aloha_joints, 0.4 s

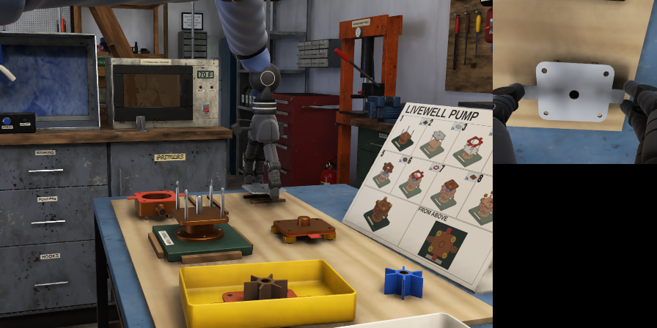R joints 101 -17 -118 52 -71 27 82, 861 293 50, 0 0 -100, 20 98 0, 138, tips 0 -82 177, 15 78 178, -15 79 178. Torso joints 657. Base. Camera 152 -927 331, 47 87 -16, 88 -47 1
[1.768, -0.292, -2.061, 0.916, -1.236, 0.471, 1.440, 0.91, 0.000, -0.082, 0.177, 0.015, 0.078, 0.178, -0.015, 0.079, 0.178, 0.657, 0.000, 0.000, 0.000]

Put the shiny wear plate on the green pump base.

[1.778, -0.288, -2.053, 0.924, -1.245, 0.474, 1.441, 0.81, 0.000, -0.074, 0.179, 0.015, 0.070, 0.180, -0.015, 0.071, 0.180, 0.657, 0.000, 0.000, 0.000]
